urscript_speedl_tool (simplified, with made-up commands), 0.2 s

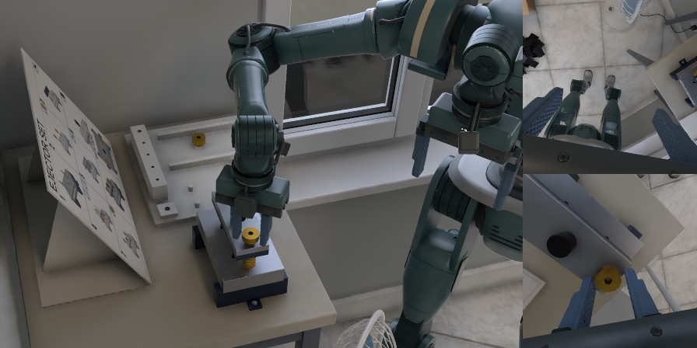R 22 1025 1043, 0 100 0, 95 0 -31, 37. L 304 782 909, 0 100 0, -85 0 53, 110. Base. Camera 1171, 3 65 76, 100 -4 0

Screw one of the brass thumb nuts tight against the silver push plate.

right: speedl(in_tool([0.006, 0.006, -0.001, -0.01, 0.01, -2.10]), a=5)
right: rq_move(169)
left: speedl(in_tool([0.000, 0.000, 0.000, 0.00, 0.00, 0.00]), a=5)
left: rq_move(0)
set_base([0.000, 0.000, 0.00])
